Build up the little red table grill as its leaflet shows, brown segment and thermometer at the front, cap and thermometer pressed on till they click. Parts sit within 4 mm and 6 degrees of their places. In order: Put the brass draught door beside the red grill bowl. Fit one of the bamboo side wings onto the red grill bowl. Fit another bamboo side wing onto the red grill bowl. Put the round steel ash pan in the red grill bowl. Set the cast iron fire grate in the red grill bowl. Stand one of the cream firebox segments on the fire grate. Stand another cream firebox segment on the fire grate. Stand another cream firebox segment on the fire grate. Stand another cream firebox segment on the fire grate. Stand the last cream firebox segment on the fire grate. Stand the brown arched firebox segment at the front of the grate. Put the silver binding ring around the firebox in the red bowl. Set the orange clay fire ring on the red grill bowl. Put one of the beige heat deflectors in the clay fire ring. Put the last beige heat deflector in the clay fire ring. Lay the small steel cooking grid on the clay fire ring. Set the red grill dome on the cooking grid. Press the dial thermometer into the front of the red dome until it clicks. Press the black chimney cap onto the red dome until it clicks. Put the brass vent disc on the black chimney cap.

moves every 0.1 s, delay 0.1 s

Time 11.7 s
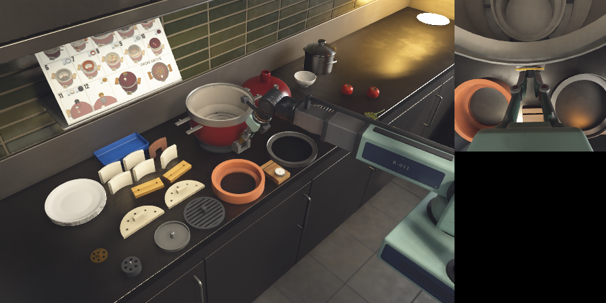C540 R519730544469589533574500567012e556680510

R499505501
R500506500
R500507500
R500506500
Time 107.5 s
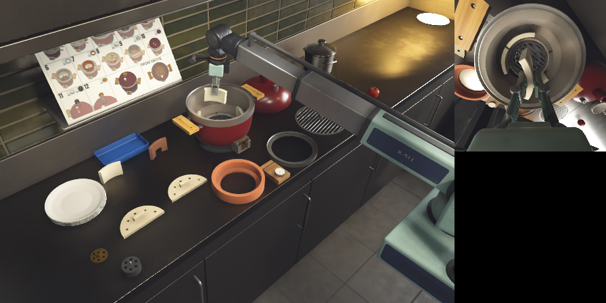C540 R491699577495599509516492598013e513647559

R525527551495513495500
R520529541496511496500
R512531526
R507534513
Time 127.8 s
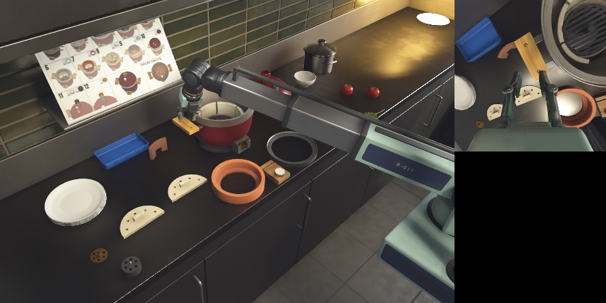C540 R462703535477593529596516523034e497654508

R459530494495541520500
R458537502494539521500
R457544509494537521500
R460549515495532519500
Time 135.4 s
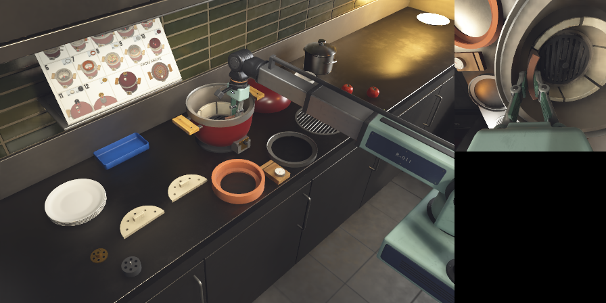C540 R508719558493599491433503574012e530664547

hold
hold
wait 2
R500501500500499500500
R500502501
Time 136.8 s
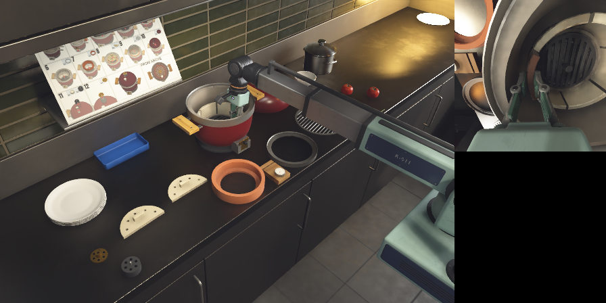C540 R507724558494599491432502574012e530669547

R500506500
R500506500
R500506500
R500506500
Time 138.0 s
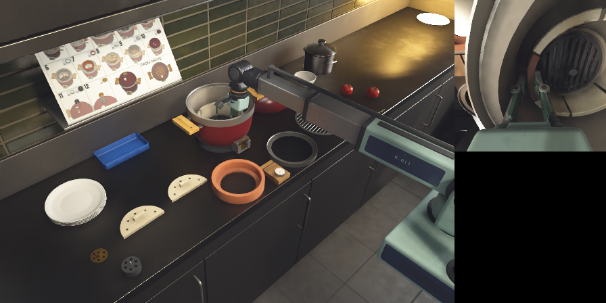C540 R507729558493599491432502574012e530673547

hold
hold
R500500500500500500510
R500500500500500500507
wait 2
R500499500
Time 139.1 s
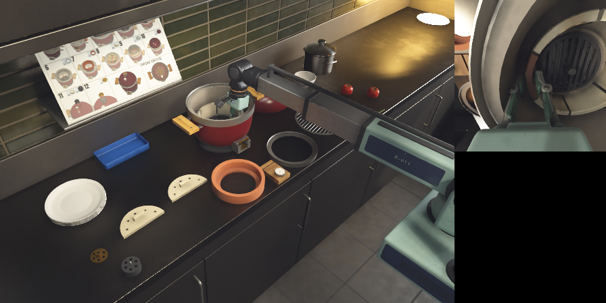C540 R507727558493599491432502574019e530672547

R500455503500501500500
R504453504500504499500
R515453507500511498500
R528456510500520497500
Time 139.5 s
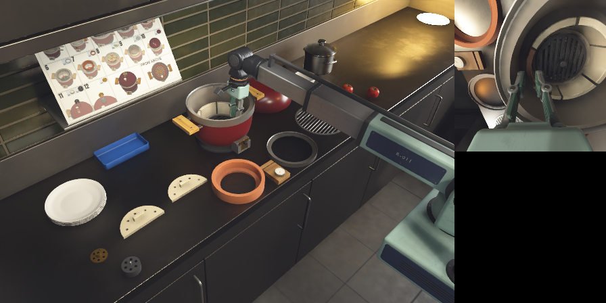C540 R508712559494599491434502575019e530657548

R545465512500529496500
R558476511500536496516
R567492509500540496500
R571504506501541496500
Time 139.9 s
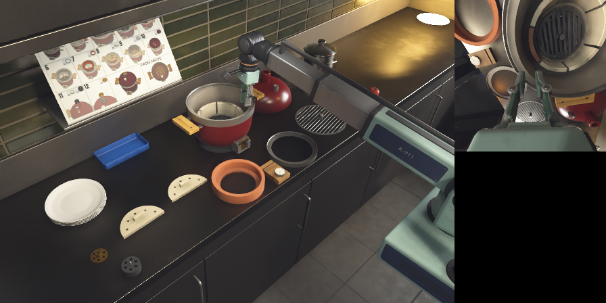C540 R522702563495600493462505592019e545649549

R571516504501540496500
R569524503501539496500
R566531503501538497500
R564536503501538497500
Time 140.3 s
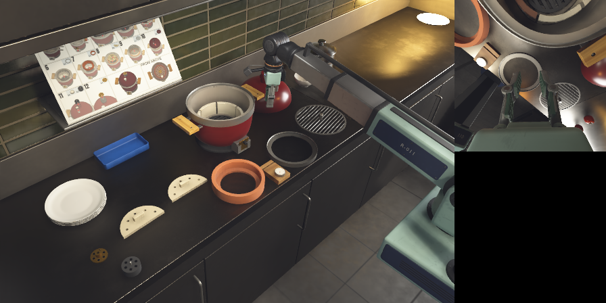C540 R545706565497600496506504600035e565655548

R561541502501536497500
R559544502501535497500
R557547503501534497500
R554548502501532498500
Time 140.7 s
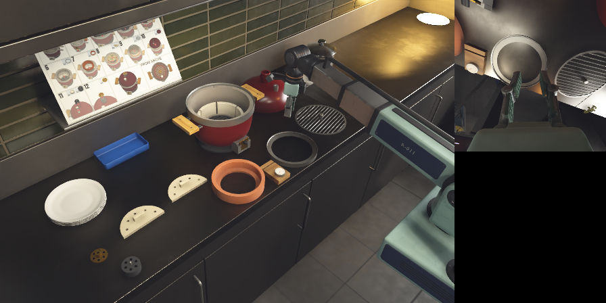C540 R562718565498600498541503591035e578664547

R547549502502528498500
R539547501502523498500
R526541501501516499500
R515534501501509499500
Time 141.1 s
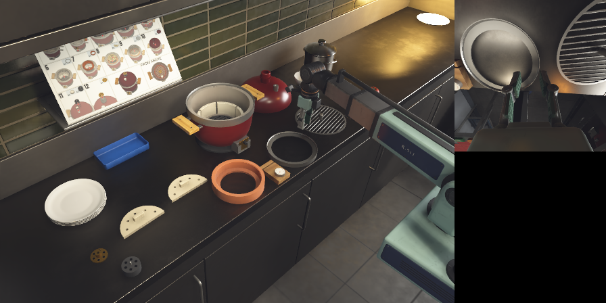C540 R580736566500600500570500571035e593680545

R507523500
R503514500
R501507500
hold
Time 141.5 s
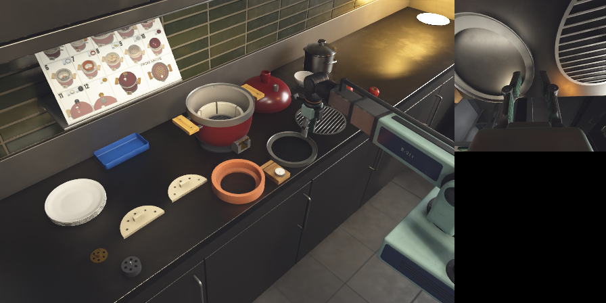C540 R582743566500600500574499567035e595685545

hold
hold
R500503500
R499508500
R499516499499500501500
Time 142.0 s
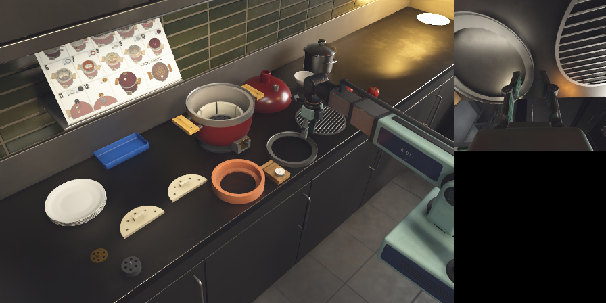C540 R582744566501600501574499567035e595686545

R499521499
R499521500
R500517500
hold
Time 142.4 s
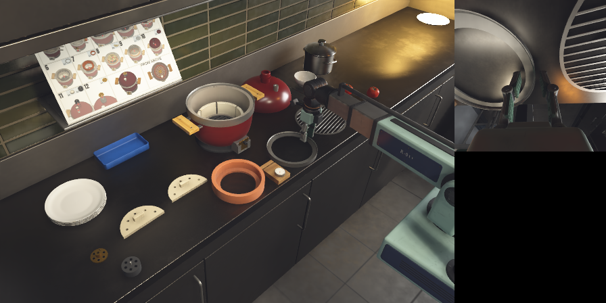C540 R582749566500600500574500567035e595690545

R500505500
hold
hold
R500500500500501500464
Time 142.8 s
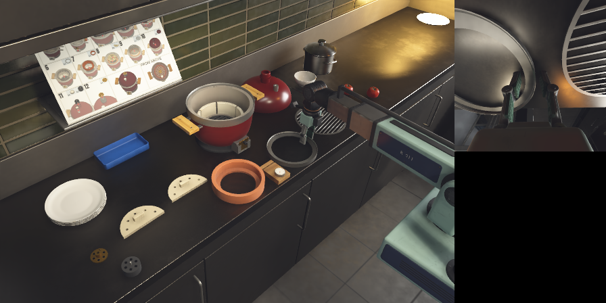C540 R582752566500600500574501567035e595693545

hold
hold
R500501500500500500500
hold
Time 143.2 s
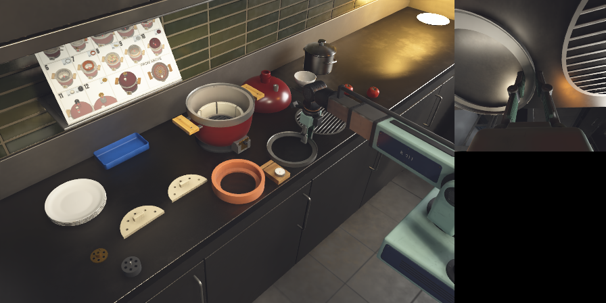C540 R582752566500600500575500567020e595692545

hold
R500500500
R500498500501500499500
R499494499502500498500
R499490499503500497500
R499485499504500495500
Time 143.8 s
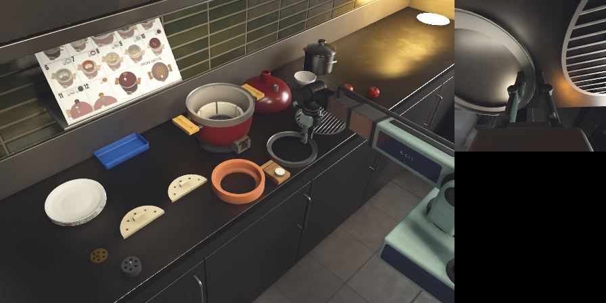C540 R582751566501600501574499567020e594692545

R499480499505500494500
R498478498505500494500
R498478498504500496500
R498480498503500497500
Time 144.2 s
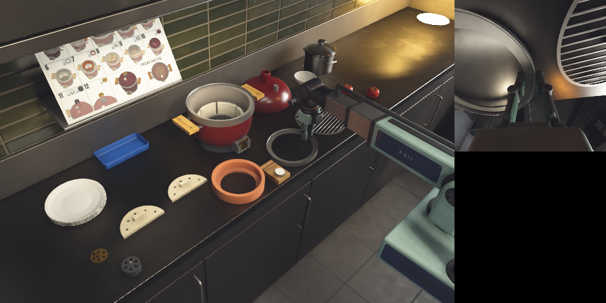C540 R582746566508599507574490567020e591688541

R499485499
hold
R500495500
hold
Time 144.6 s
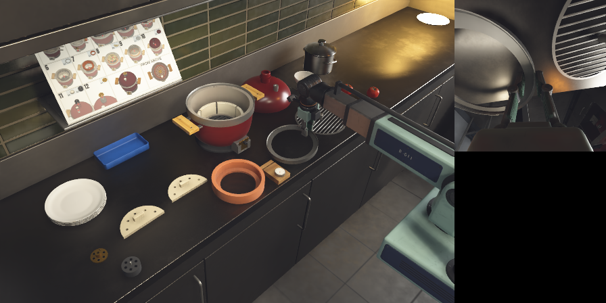C540 R581741566511599510573485566020e589684539

hold
hold
R500494500
R500488500499500502500
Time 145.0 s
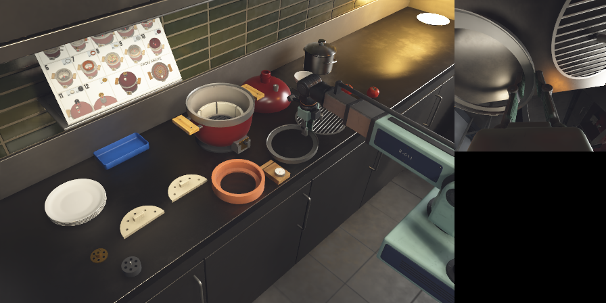C540 R581741566511599510573485566020e589684539

R499476500
R498464500
R496449501499499501500
R493438502499498501500
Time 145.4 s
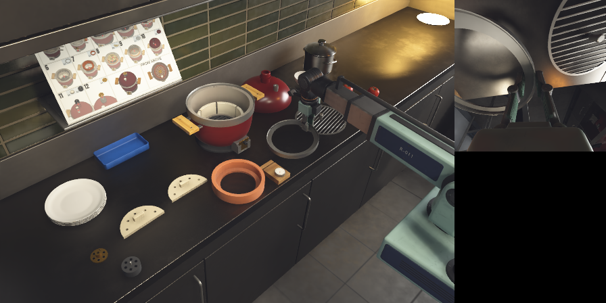C540 R581731566510599510573486566020e589675539

R488431504499497500500
R483430506499497500500
R474432509
R466436511499498501500
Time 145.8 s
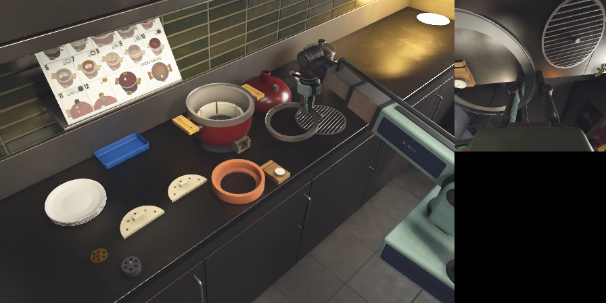C540 R577712567511599510571486569020e586661541

R456444515
R448453519
R441466523
R435477525499501501500
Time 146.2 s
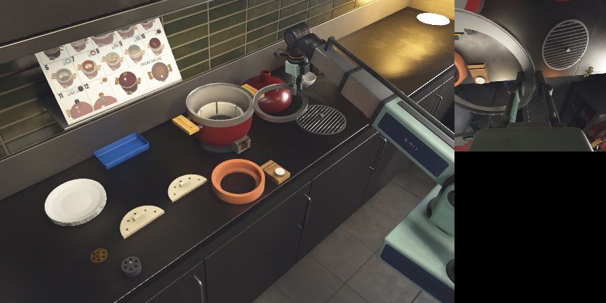C540 R563694572510599510570486570020e574645546

R432488527499502501500
R431496527
R431505526500502501500
R431510523500502501500
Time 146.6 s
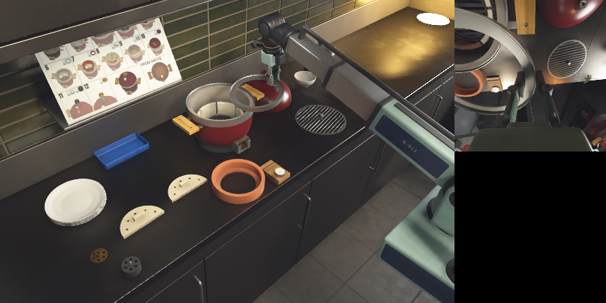C540 R541690581511599509572486568020e553640556

R431517520500502502500
R433522516499502502500
R443526512
R455530508
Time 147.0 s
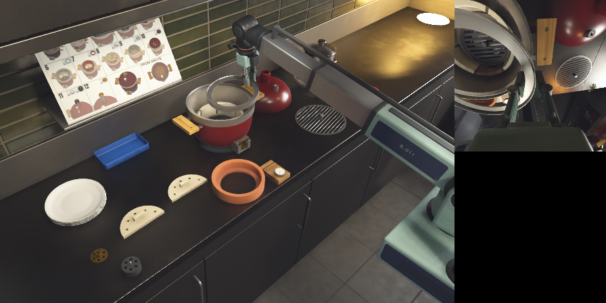C540 R519696587511599510574485566020e532644563

R472534504
R485535502
R494534500
R498530500
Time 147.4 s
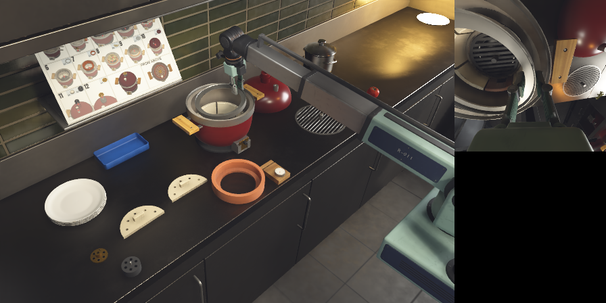C540 R509709589511599510574486566020e521656566

R500522499
R500514500
hold
R500502500
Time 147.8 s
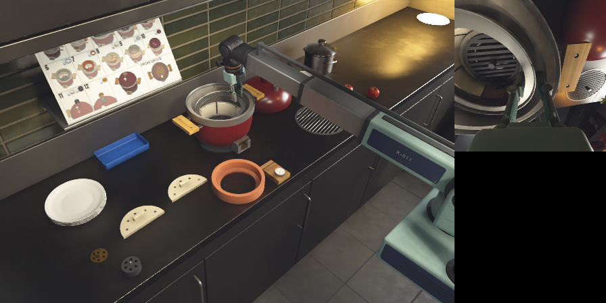C540 R509715589511599510574486566020e521661566

hold
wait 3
R500500499
R500501499
R500503499
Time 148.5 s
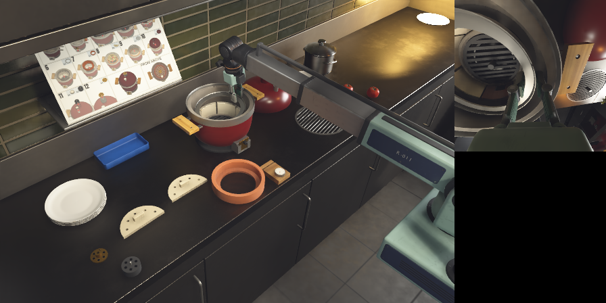C540 R509716589511599510574486566020e521662566

R500503499
R500503500
R500503500
R500503500
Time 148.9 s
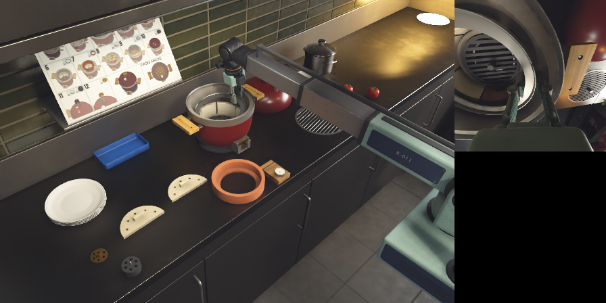C540 R509717589511599510574486566020e521663566

R501504500
R501504500
R501505500500500500500
R500505500
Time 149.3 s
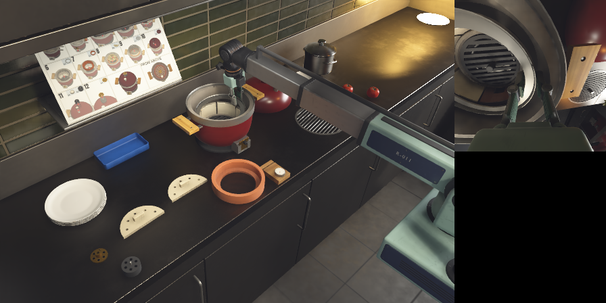C540 R509719589510599509574486566020e521665566

R500506500
R500507500501500499500
R501507500501500498500
R501507500
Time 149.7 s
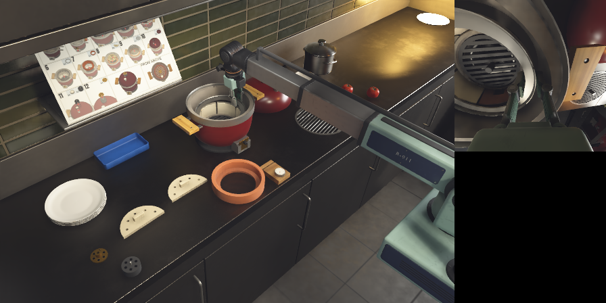C540 R509721589510599509574487566020e521667566

R501508500
R500508500
R500508500
R500508501
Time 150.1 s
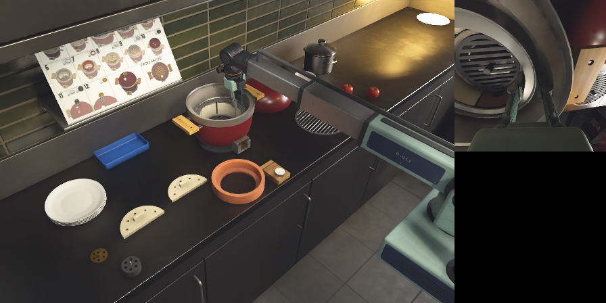C540 R509723589510599509574487566020e521669567

R501508501
R501507501
R500507500
R500507500
